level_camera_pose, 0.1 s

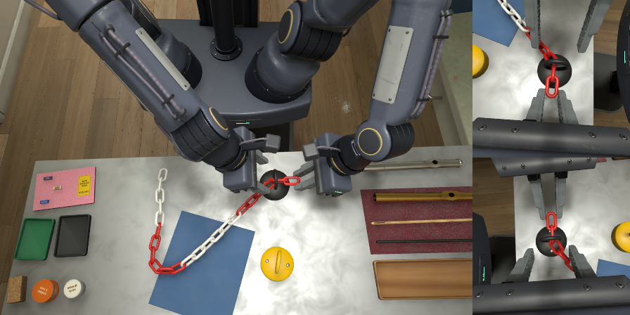R 21 670 239, 45 89 0, 2 -1 -100, 55. L 102 697 236, -49 87 -1, -2 0 100, 20. Camera 1547, -5 92 38, 100 5 0
R505667310545589500502499400055 L525674309451587499498500600020

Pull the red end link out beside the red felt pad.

R502660310545589500502499400055 L536675305452588500499499600000
